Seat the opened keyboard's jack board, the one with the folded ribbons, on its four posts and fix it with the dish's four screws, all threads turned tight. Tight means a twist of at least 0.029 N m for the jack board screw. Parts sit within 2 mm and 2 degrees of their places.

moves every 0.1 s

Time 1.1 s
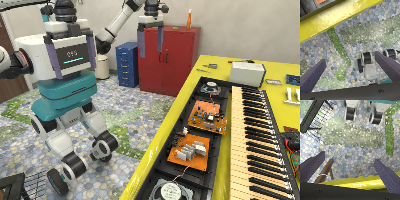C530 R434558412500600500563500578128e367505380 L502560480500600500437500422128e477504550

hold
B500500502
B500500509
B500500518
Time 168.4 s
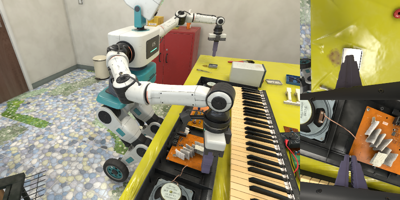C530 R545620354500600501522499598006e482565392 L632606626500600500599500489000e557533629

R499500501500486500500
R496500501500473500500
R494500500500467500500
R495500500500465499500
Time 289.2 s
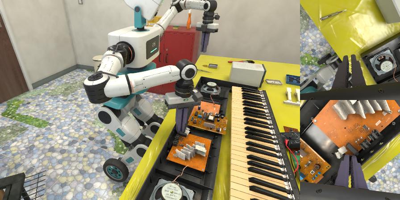C530 R532620403500600500401500486006e459564389 L588577554500600500569500428008e550511618

R504500500501548500507
R502500500500529500500
R500500500500510500500
hold
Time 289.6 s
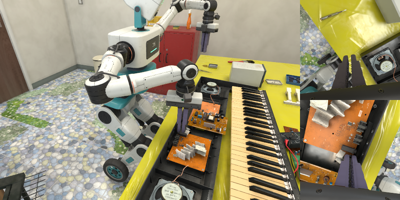C530 R533620403501600500403501522006e460564389 L588577554500600500569500428008e550511618

hold
hold
hold
R500500500500500500510
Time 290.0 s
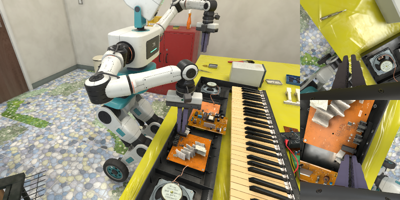C530 R533620403500600500402500522014e459564389 L588577554500600500569500428008e550511618

R500500500500500500504
R501500500500488500500
R499500499500467500500
R498499499500453499500
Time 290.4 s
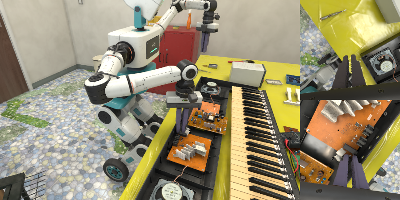C530 R532620403500600501400500499010e459564389 L588577554500600500569500428008e550511618

R497499499499449499500
R497500499499460500500
R498501499500481500500
hold
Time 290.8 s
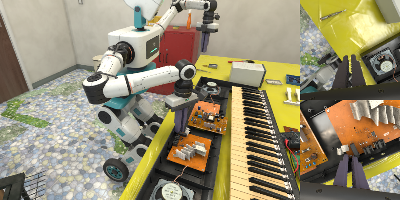C530 R531620403500600500416500446010e458564389 L588577554500600500569500428008e550511618

R500500500
hold
R500500500500500500496
hold
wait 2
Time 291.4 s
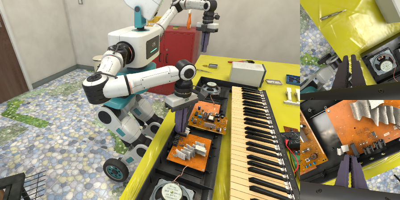C530 R531620403501600500416501446006e458564389 L588577554500600500569500428008e550511618

hold
hold
R501500500500512500500
R502500501500533500500e504497500
